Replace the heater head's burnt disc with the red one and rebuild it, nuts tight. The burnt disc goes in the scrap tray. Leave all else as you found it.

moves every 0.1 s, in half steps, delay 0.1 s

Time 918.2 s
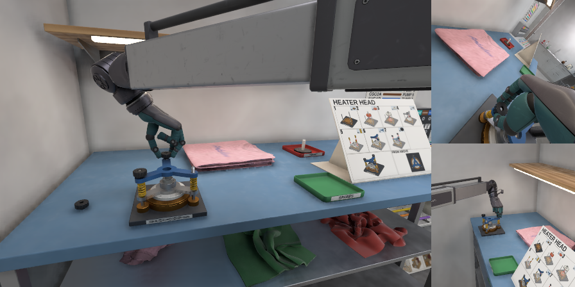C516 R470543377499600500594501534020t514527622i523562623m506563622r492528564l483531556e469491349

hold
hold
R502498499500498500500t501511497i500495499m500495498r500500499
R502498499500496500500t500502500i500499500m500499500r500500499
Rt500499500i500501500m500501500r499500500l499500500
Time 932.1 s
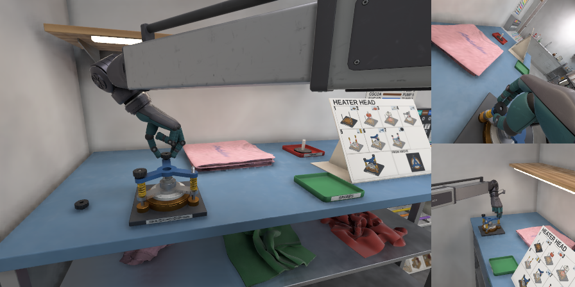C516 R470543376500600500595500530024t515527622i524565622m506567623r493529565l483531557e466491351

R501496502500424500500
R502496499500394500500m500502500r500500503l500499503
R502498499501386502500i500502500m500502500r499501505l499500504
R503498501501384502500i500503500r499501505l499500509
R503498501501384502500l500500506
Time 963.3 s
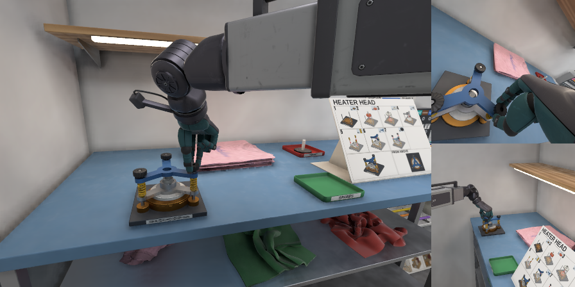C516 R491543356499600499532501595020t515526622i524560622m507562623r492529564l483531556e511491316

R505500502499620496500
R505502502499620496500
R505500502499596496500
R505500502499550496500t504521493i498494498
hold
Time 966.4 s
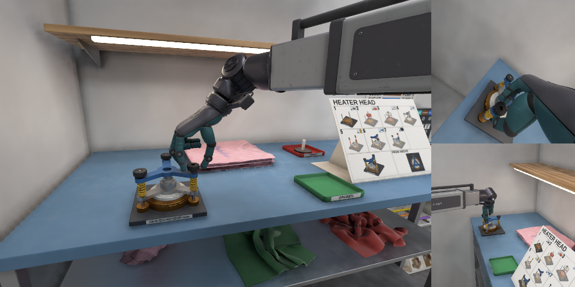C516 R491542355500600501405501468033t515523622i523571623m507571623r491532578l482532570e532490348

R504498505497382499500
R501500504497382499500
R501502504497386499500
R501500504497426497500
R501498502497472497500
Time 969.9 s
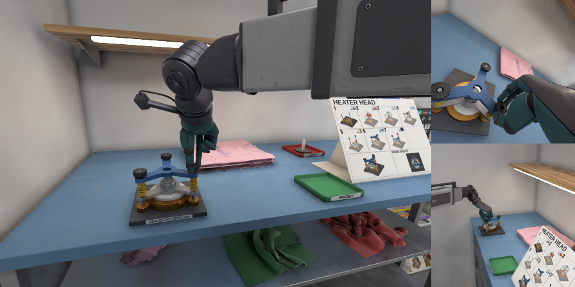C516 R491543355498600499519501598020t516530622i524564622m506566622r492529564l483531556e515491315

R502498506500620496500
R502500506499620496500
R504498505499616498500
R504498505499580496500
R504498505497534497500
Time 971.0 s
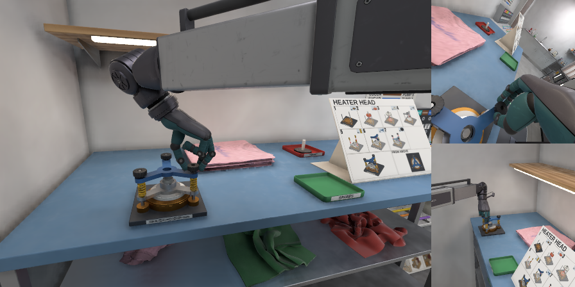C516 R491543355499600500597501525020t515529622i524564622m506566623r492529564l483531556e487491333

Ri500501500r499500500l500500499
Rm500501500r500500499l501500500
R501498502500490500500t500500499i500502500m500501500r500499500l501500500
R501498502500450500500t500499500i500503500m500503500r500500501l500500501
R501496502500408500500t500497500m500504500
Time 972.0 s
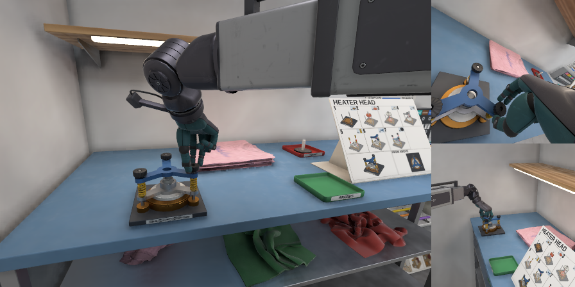C516 R490543355501600499518501598030t515524622i524567622m506571623r492529567l482531558e508490316

R503500501501382502500i500503501r500500505l500501509
R503498501501388504500i500502500r500501503l500500505
R503498501500394504500r500501503l500501503
R503498503500396504500r500501503l500501502
R503498503499394503500l500501502
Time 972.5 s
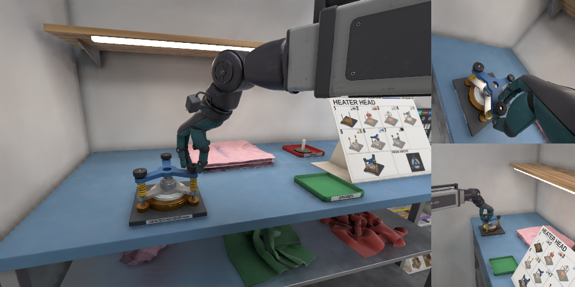C516 R491543355501600500424501565033t515524622i524571623m507572623r492530575l482532566e531490322

R503500503499390503500r500501502l500501502
R501500504499384503500r500501502l500500502
R501498504497382503500l500500503
R501498504496380501500
R503498503498380501500
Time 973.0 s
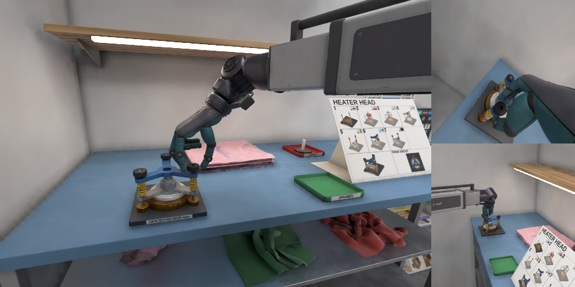C516 R491543355500600501406501466033t515524622i524571623m507572623r492531578l482532570e533490346

R503498503498380501500
R501500504497380499500
R501502504497382497500
R501502504497408497500
R501500504497454499500
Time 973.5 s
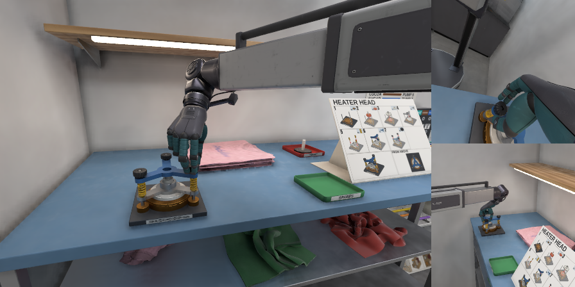C516 R491543355499600501486501401033t515524622i524571623m507572623r492531578l482532570e512491364

hold
hold
hold
Rt500504500i500498500m500497500
Rt500506500i500497500m500495500
Rm500495500
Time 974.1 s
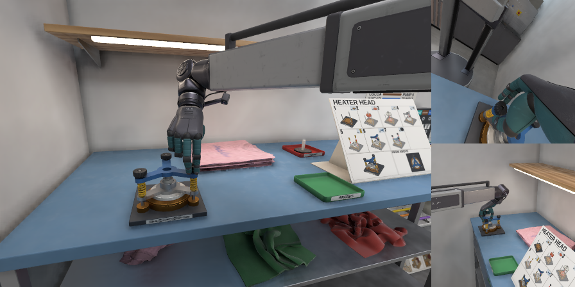C516 R491543355500600500498500400031t515524622i524571623m507571623r492531578l482532570e506491365

Rt500505500i500497500m500495500
Rt500499500i500497500m499500500
Ri500497500
Rt500502499m500498499
Rt501510498m500494499r500500498l501500500
Rt501516496i499495499m500492498r500499496l501499496
Rt502517494i499494498m500491497
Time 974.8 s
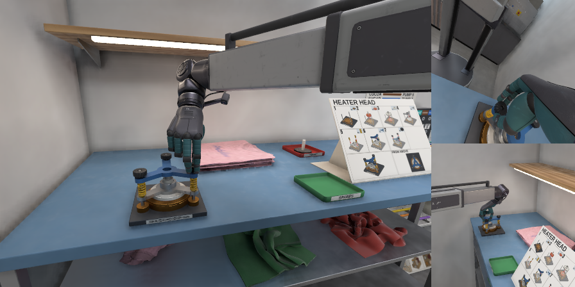C516 R491543355500600500497500400023t515528622i524566623m506567623r492531578l482532570e506491365

R501500502500526500500t502517494i499492498m500490496r500499496l502499496
R502500499500572500500t502517494r500499496l502500496
R502500499500606500500r500499496l501500496
R500500500498618501500t502518493i498491498m499489496r500499496l501499496
R500500500499620503500i498492498r500499496l500499496
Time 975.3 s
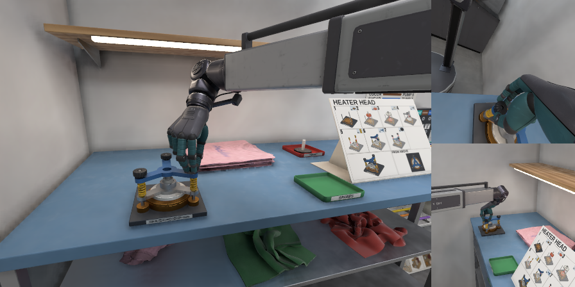C516 R491543355501600500453501412021t515530622i524565623m506566623r492529572l484531563e517491363

R500500500501620502500r500499496l500500496
R501500502503620501500t501519493r500499496
R501500502503618501500m500491497r500499496l500501498
R501500502501616502500
R500500504501610502500
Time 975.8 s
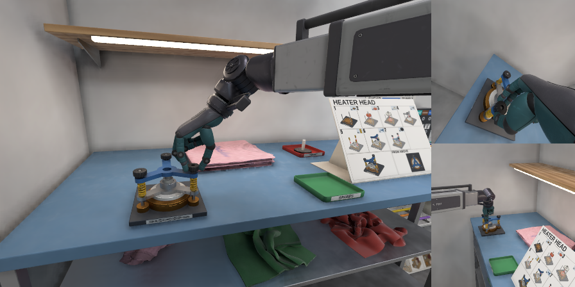C516 R491543355501600499400501503021t516530622i524565622m506565623r492528567l483531558e535491340

R500500504503604501500r500501498
R500500504504604499500
R500500504502604499500
R500500504502608499500r500501498
R500500504501616497500
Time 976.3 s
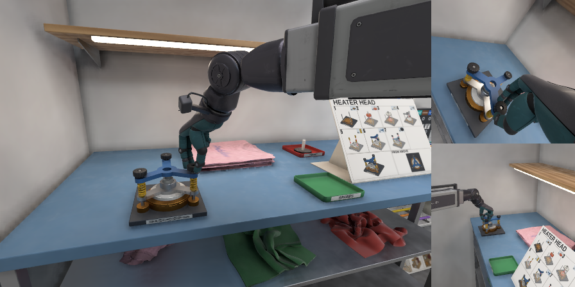C516 R491543355500600498448501585021t515529622i524565622m506565623r492528565l483531557e529491320

R500500506501620497500
R502500506501620497500
R502498506500620496500
R502500506500620496500
R504500505499620496500
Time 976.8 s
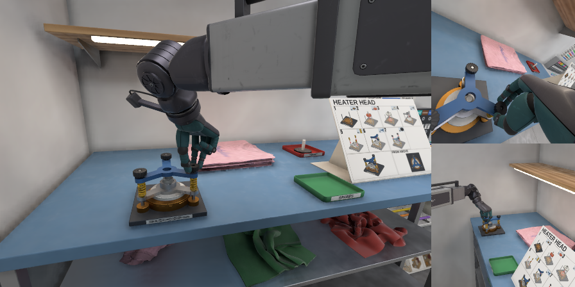C516 R491543355498600499552502585021t515529622i524565622m506564623r492529564l483531557e502491318

R503498503499614496500
R503498503499574496500
R503498503499528496500
R503498503
hold
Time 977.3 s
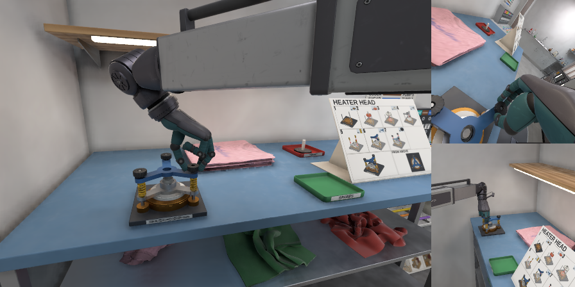C516 R491543355500600501597500524021t514529622i523564622m506565623r492529564l483531557e487491332

hold
R503498503498498501500t502516495i499495499m500493497
R503498503498496501500t501506499i500498500m500497499
Rt500499500i500501500m500501500r500499500
Rr500500499
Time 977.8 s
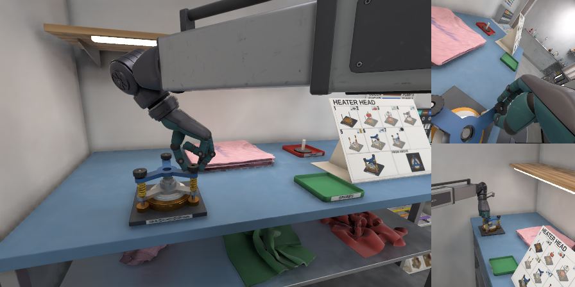C516 R491543355499600500597501525022t514528622i524565623m506565623r492529564l483531557e487491333

Rt500500499i500501500m500501500r500500499
R501500502500490500500i500501500m500501500r500501500
R501498502500450500500t500499500i500503500m500503500
R501496502500408500500t500497500i500503500m500504500
R502496499500386500500i500502500
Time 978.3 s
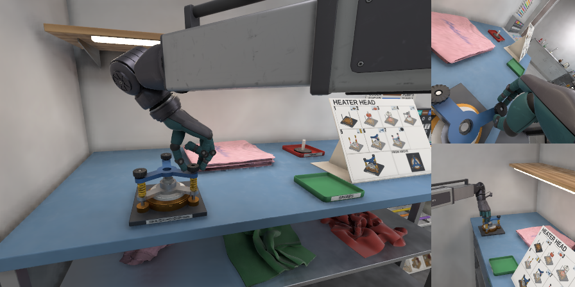C516 R491543356500600499587501548027t514526622i524567622m506568623r493529565l483531557e489491329

R502498499501380502500m500503500r499500503l500500502
R502498499503380501500t501500500i500501500r499499506l500500508
R502500499503380501500i500502501r499499507l500499508
R503500501501380502500r499502508l499501506
R503500501501382502500l500500502
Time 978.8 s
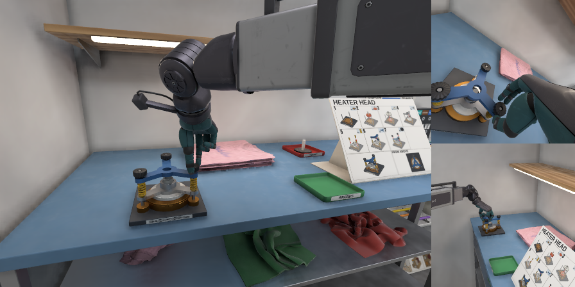C516 R491543355501600499496501600032t515524622i524570623m506572623r492529572l483531564e514490315

R503498501501388504500i500501500m501500500r500502504l500501502
R503498501500394504500l500501505
R503498503499394503500l500501505
R503498503499394503500r500500501
R503498503499390503500
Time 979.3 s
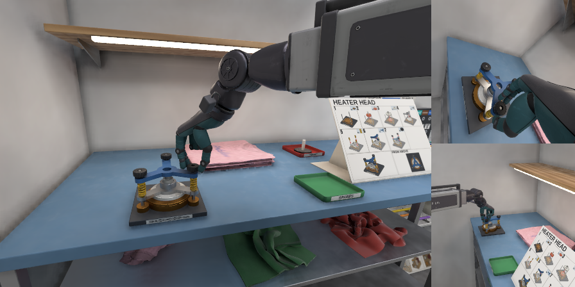C516 R491543355502600500413502548033t515524622i524571623m507572623r492531578l482532569e534490326

R501500504499384503500
R501500504497382503500
R501498504496382501500
R501498504496380501500
R503498503496380501500
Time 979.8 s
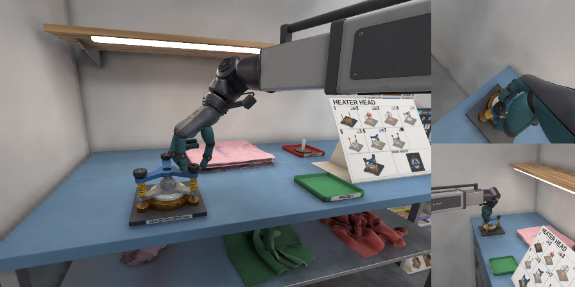C516 R491543355500600501416501446033t515524622i524571623m507572623r491531578l482532570e531490351

R503500503497380499500
R501502504499380498500
R500502504497408499500
R501500504497454497500
hold
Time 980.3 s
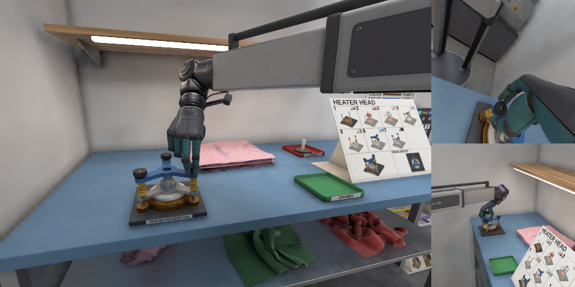C516 R491543355499600500496500400033t515524622i524571623m507572623r491531578l482532570e508491365

hold
R501498502
Rt500504500i500494500m500496500
Rt500505500i500493500m500494500
Rt500505500i500493500
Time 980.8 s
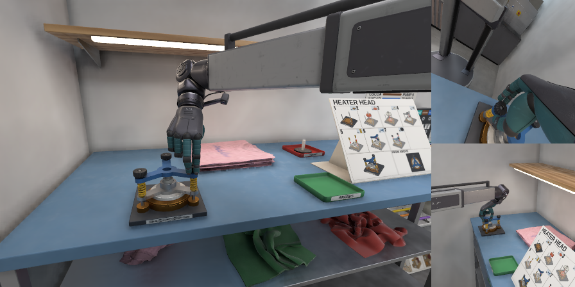C516 R491543355500600500498500400028t515526622i524568623m507570623r491531578l482532570e506491366

Rt500504500m500495500
Rt500503499i500496499m500498499
Rt501510497i499493499m499495498r500499497l500500498
Rt502516494i499490498m499492496r500499496l501499496
Rt502517494i498490498m499491497r500499496
R503500501500526500500t502517494i498489497m500490496r500499496l502500496
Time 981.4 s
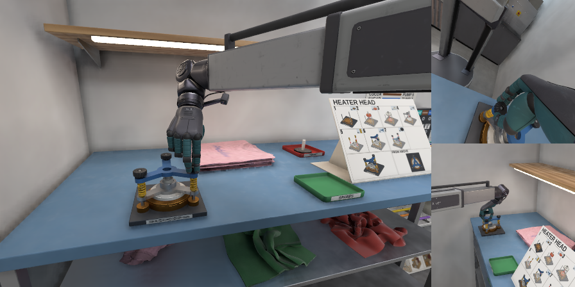C516 R491543355500600500498500400020t515529621i524563623m506566623r492530576l482531567e506491366

R501500502500574500500t501517494r500499496l501500496
R501500502501606502500r500499496l501500496
R501500502501618502500r500499496l501499496
R501500502501620502500m499490497r500499496l501500496
R499500503501620502500r500499496l500500497
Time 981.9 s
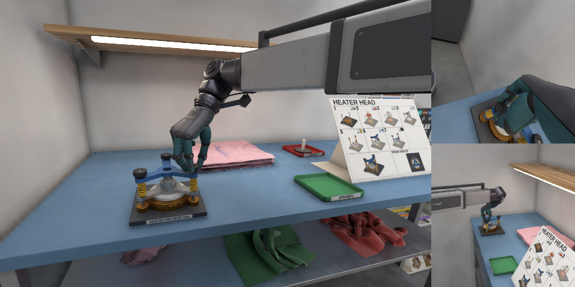C516 R491543355501600500427501432020t515530621i524563623m507566623r492529570l484531560e522491360

R499500503501620502500r500499496l500500498
R501500504501618502500
R501500504501614502500r500500497l500500499
R501500504503608501500
R501500504503606501500
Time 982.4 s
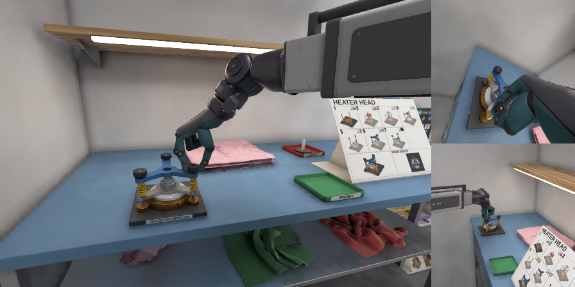C516 R491543355501600499406501534020t515529622i524563623m506565623r492528566l483531557e536491335

R501500504502604499500
R501500504500604500500t501518494r500501498
R502500506500610500500
R502500506502616499500
R502500506501618497500
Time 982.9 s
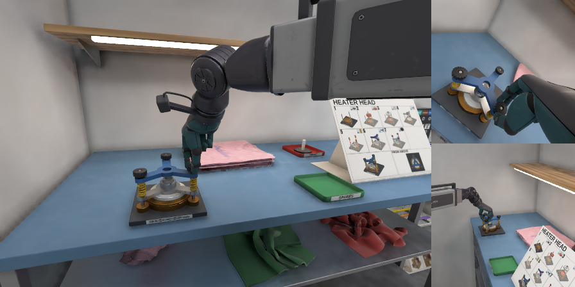C516 R490543355499600499477501597020t515529622i524563623m506565623r492528565l483531556e524491317

R502500506499618498500
R504500505499620498500
R504500505499620498500
R503500503499620496500
R503500503497614497500
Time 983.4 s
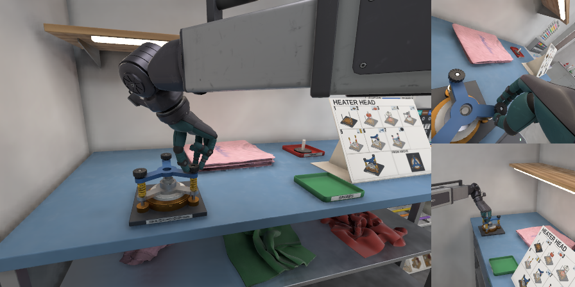C516 R491543356498600501577501563020t514529622i524562623m506564623r492529565l483531556e497491321

R503500503497574497500
R503500501497528499500
hold
hold
hold
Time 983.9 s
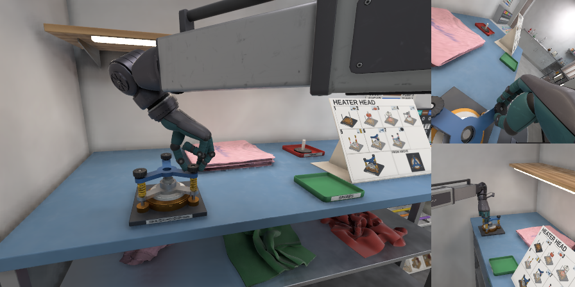C516 R491543356500600501597500524020t514529622i524562623m506565623r492529565l483531556e487491332

R503498501498498501500t503515495i499493498m500493497
R503498501498496501500t501506499i500498500m500497499r500500499
Rt500499500i500501500m500501500r500500501
Rr499500500
Rm500501500r500500499
R501500502500492500500t500500499i500501500m500501500r500500499
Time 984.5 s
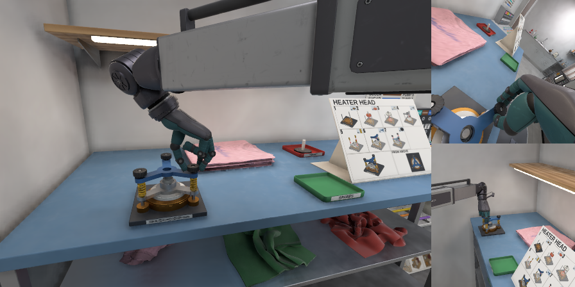C516 R491543356500600500597500526023t514526622i524564623m506566623r492528565l483531557e487491332

R501498502500450500500t500498500i500503500m500503500
R501496502498406501500t500495500i500509500m500505500r500500503l500500502
R503496501500386500500i500506500r500500505l500500508
R503498501501382502500t501499500r499502509l499500506
R502500499501380502500l499501509
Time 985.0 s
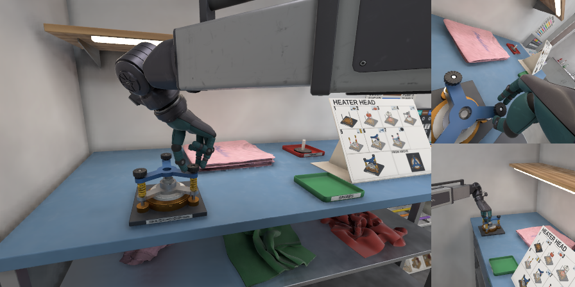C516 R491543356500600499567501574033t514523622i524570623m506571623r492528568l483531559e497491321

R502500499501380502500r499502505
R502500499501380502500i500501500r500501504l500501506
R503500501501382504500
R503498501501388504500
R503498503501394504500l500501502
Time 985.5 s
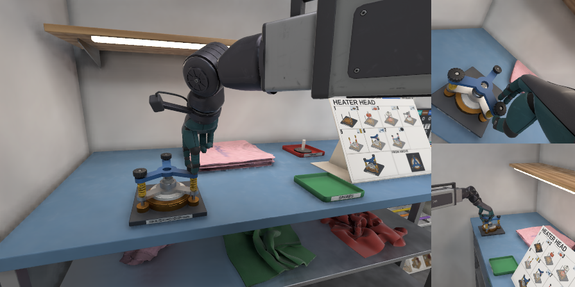C516 R490543355501600499464502593033t515523622i524571623m506571623r491531578l482532569e524490317

R503498503500396504500
R503498503500394504500
R501498504499390503500
R501498504499384503500
R501498504497382503500
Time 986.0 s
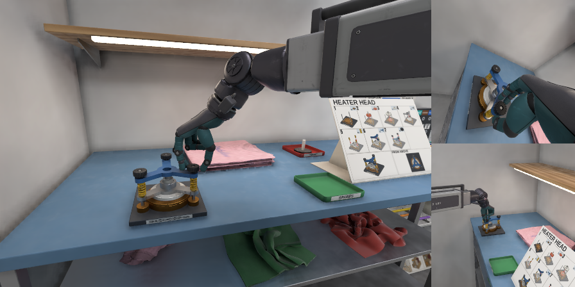C516 R491543355501600501402501520033t515523622i524572623m506572623r491531578l482532570e536490335

R503498503496380501500
R502498506496380501500
R502498506498380501500
R502500506497382499500
R501502504497382499500
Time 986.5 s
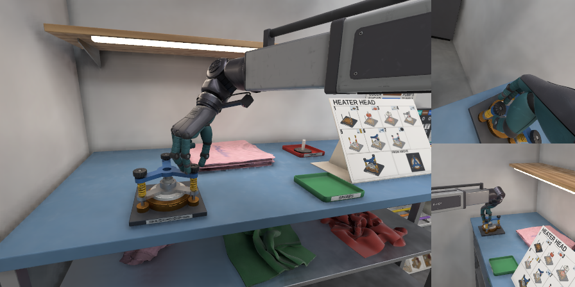C516 R491543355499600501438501421033t515523622i524572623m506572623r491531578l482532570e522491360

R501502502497408499500
R501500502497454497500
hold
hold
R503500503500500500500
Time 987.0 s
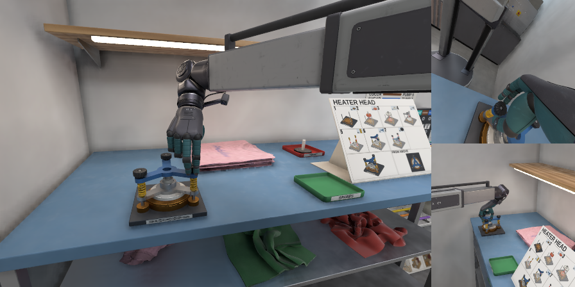C516 R491543355500600500498500400033t515523622i524572623m506572623r491531578l482532570e506491366

hold
hold
R501498502t500504500i500495500m500496500
Rt500505500i500493500m500494500
Rt500505500i500493500m500494500
Rt500504500m500499500
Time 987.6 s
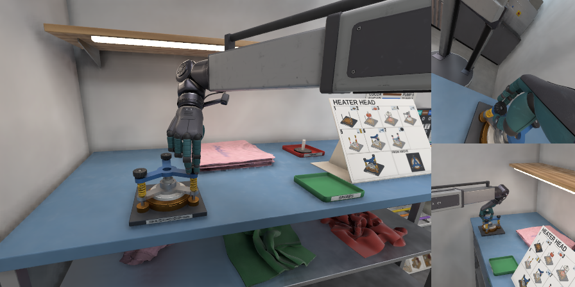C516 R491543355500600500498500400025t515527622i524567623m506568623r491531578l482532570e506491366

Rt500501500i500497500m500498499
Rt501507498i499494499m500494498r500500498l501500499
Rt501513495i498491498m500491496r500499496l501499496
Rt501512496i499492498m500492497l502499496
R501500502500526500500t501512496r500499496l502499496
R501500502500574500500t502514495i499492498m499491497r500499496l502500496
R503500501500608500500i498491498r500499496l501499496
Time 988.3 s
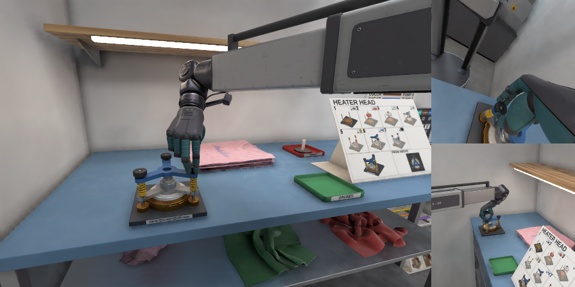C516 R491543355500600500483500401021t515529621i525564623m507566623r492530574l483531565e508491366

R501500502501618502500t502516495i498490498m499490497r500499496l501499496
R501500502501618502500r500499496l500499496
R501500502501620502500m500491497r500499496
R501500502501620502500r500499496l500500498
R501500502501620502500r500499496l500501498
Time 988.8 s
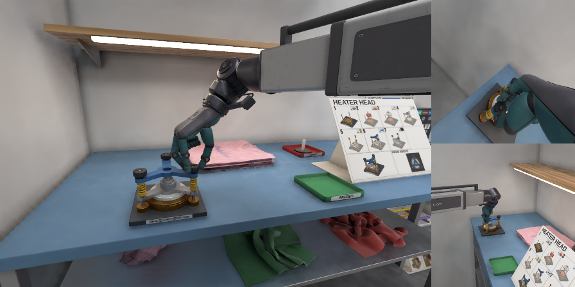C516 R491543355501600499405501470020t516530621i525564623m506565623r492528569l483530559e531491351

R501500502501616502500
R501500504503610501500
R501500504502606499500t501516494r500501498
R501500502502604499500
R501500504502602499500
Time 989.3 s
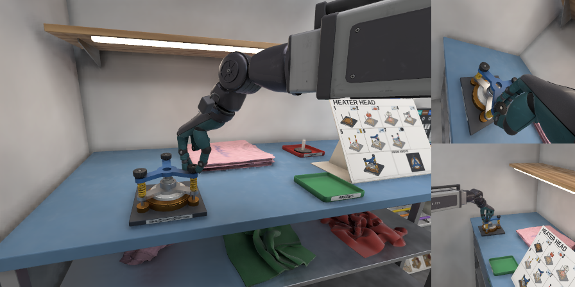C516 R491544355500600498426501567020t516529622i525563623m506565623r492528565l483531557e534491326

R501500504502608499500r500501498
R501500504501616497500
R501500504501618497500
R501500504501620497500
R501500504501620497500
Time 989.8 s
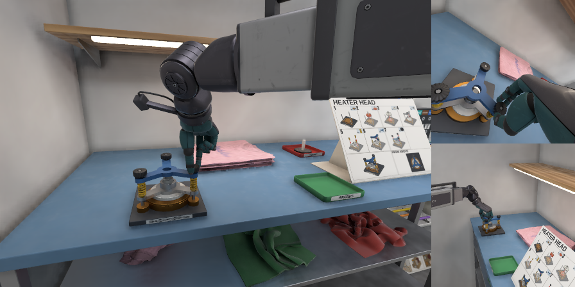C516 R491544355499600499521501598020t515529621i525563623m506565623r492529564l483531557e514491316

R501500504499620496500
R503500503497620497500
R503500503497614499500
R503498503497574497500
R501498504497528497500
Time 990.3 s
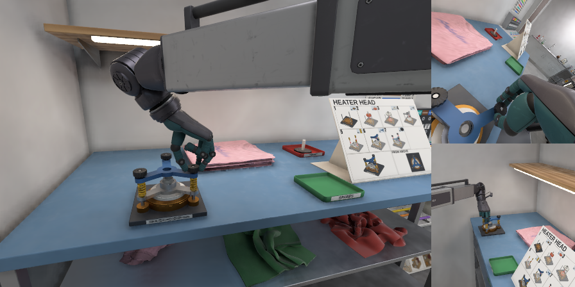C516 R491544356499600501596501529020t514528621i524562623m506565623r492529564l483531557e489491329

hold
hold
R503500501498498501500t503515496i498494499m500494498
R503498501498496501500t501506498i499498499m500498499
Rt500499500i500501500m500501500r500500499
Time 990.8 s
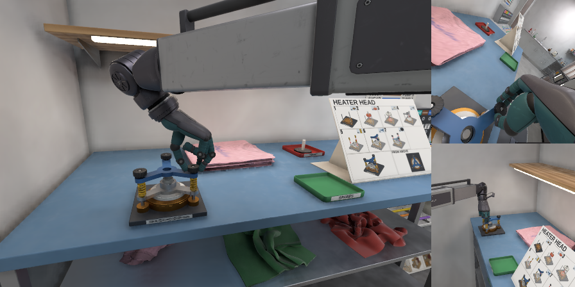C516 R491544356500600500597500525020t513528622i524562623m506565623r492529564l483531557e487491333

Rr500499500
Ri500501500m500501500r499500500
R501500502500492500500t500500499i500501500m500501500r500501500
R501498502500450500500t500498500i500503500m500503500r500501500
R501496502500406500500t500495500i500507500m500505500r500500503l500500502
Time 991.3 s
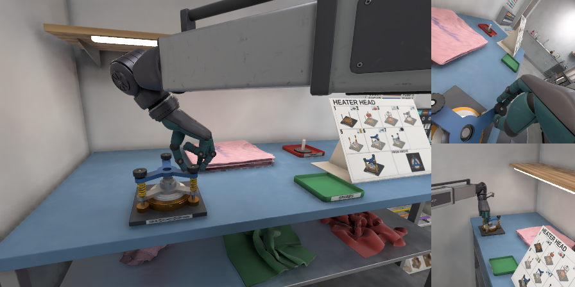C516 R491544356500600500595500532025t513526621i524564623m505567623r492529565l483531557e487491332

R502496499501386502500t501496501i500507500r499500503l500499506
R502498499501382502500t501499500m501502500r499499506l499501507
R502500499503380501500t501501500i499502500r500500506l500500507
R501500502503380501500r500500505l500502508
R503500501501380502500t501501500r500501503
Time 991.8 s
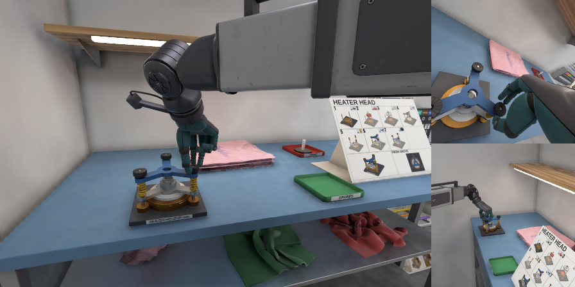C516 R490543355501600499518501598033t514523622i524571623m506571623r492529573l482531565e508491316

R502500499499382503500r500501502l500501505
R503498501501388504500r500501502l500501502
R503498503501394504500r499501502l500501502
R503498503500394504500r499501501
R503498503499394503500
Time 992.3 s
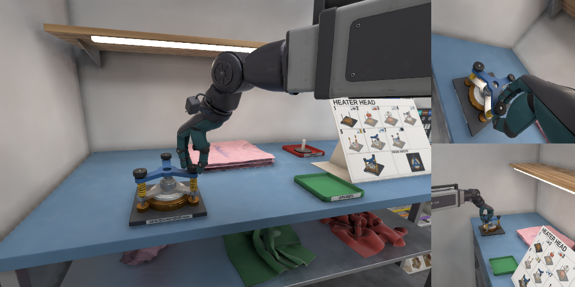C516 R491543355502600500424501565033t515524622i523572623m506571623r491531578l482532570e531491322

R503498503499390503500
R501498504497384503500
R501498504497382503500
R501498504496382501500
R503498503496380501500
